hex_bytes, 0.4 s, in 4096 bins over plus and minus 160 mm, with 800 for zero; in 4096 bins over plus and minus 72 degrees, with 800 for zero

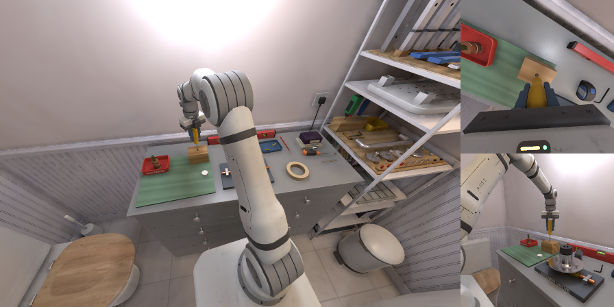R -176 495 618, -2 100 -2, 74 2 67, 27. Base. Camera 664, 0 70 71, 100 0 0

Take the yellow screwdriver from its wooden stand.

6E68784B97FF7F5600FFF800800800
